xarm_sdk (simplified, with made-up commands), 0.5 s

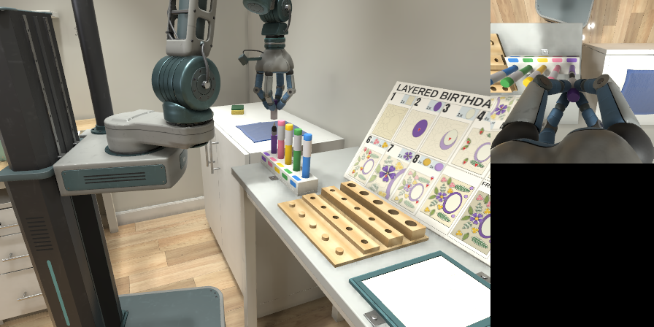R 444 145 197, 0 0 -100, 52 85 0, 14, tips 0 -16 156, 18 0 157, 0 18 157, -16 0 156. Base. Camera 255 -813 406, 9 92 -38, 99 -11 -3
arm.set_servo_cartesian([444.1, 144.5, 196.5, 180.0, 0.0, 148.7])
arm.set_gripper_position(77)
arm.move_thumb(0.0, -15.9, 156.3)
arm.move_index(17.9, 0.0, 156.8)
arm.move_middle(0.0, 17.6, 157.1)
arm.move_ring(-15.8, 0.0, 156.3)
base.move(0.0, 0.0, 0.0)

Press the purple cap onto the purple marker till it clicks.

arm.set_servo_cartesian([443.6, 144.0, 161.5, 180.0, 0.0, 148.7])
arm.set_gripper_position(1)
arm.move_thumb(1.0, 4.1, 144.3)
arm.move_index(-18.1, 2.0, 129.9)
arm.move_middle(2.0, -19.3, 129.3)
arm.move_ring(16.2, 3.0, 134.4)
base.move(0.1, 0.1, 0.0)
